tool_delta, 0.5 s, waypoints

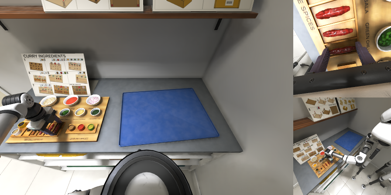R -507 547 268, 0 100 0, -2 0 100, 64. Base. Head 0 48. Camera 592, 0 74 67, 100 0 0

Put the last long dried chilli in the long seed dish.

R500500491500500500546 B500500500 E499500
